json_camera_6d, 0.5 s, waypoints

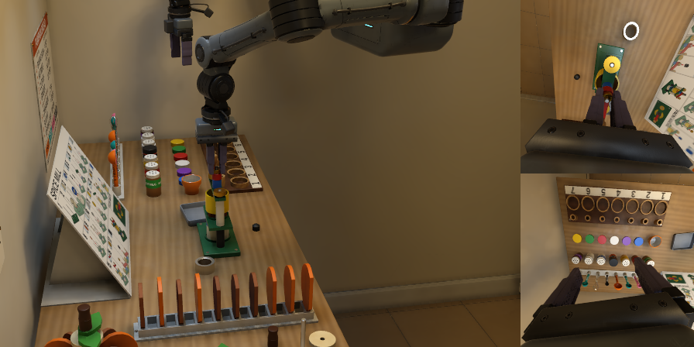R -240 -353 2123, -1 92 40, 41 37 -83, 94. L -106 -14 1698, -2 92 40, -98 6 -18, 17. Base. Camera 868, 1 -92 -40
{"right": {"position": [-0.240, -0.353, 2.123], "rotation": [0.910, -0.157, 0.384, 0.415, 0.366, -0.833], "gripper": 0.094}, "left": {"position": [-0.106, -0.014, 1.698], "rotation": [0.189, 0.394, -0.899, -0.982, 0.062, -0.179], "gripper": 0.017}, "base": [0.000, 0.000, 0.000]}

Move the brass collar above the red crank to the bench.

{"right": {"position": [-0.240, -0.353, 2.123], "rotation": [0.910, -0.157, 0.384, 0.415, 0.366, -0.833], "gripper": 0.094}, "left": {"position": [-0.103, -0.050, 1.683], "rotation": [0.190, 0.395, -0.899, -0.982, 0.061, -0.180], "gripper": 0.000}, "base": [0.000, 0.000, 0.000]}
